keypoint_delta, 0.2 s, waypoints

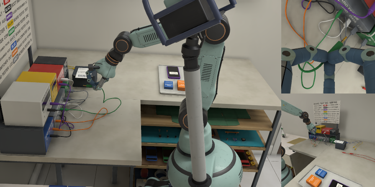R -163 664 1171, -50 86 8, -19 -20 96, 1, tips 0 -8 132, 6 4 129, -8 7 133. Base. Camera 1683, 3 51 86, 100 -6 0

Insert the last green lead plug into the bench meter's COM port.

R471507481485491493482491483t500509493i493495495m512491490 B500500500
